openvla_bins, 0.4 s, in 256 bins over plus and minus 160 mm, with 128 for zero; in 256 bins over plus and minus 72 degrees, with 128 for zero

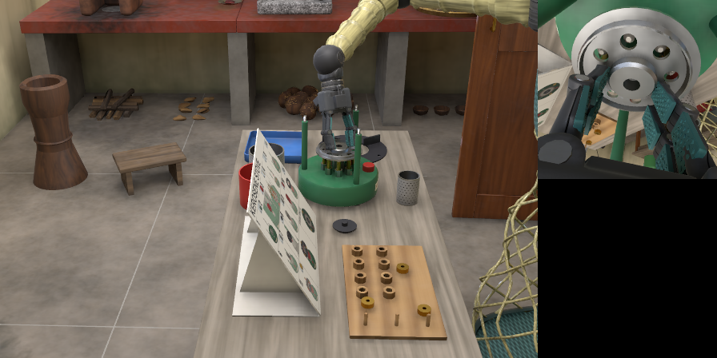R 202 -104 1875, 15 99 6, 95 -16 27, 50. Camera 943, -2 -88 -47

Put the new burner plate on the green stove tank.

127 134 132 128 128 128 93
